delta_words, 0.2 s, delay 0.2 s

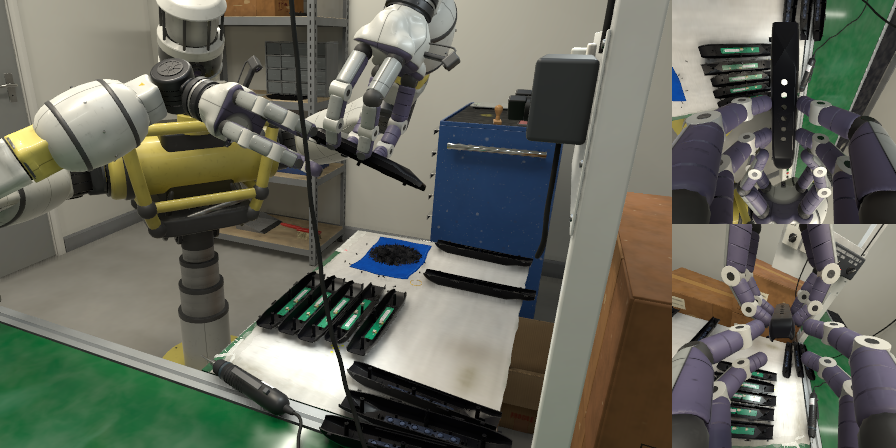R -48 191 891, 83 27 -50, -38 -39 -84, 59, tips 29 -42 235, 29 42 235, -29 42 235, -29 -42 235. L 38 178 862, -35 90 -27, -37 -40 -84, 36, tips 29 31 234, 29 -31 234, -29 -31 234, -29 31 234. Camera 533, 0 35 94, 100 -1 0

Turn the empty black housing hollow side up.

R right 3 down 3 near 1 close 36t500510499i500490499m500490499r500510499 L right 0 close 15t500493499i500511497m500511497r500489497
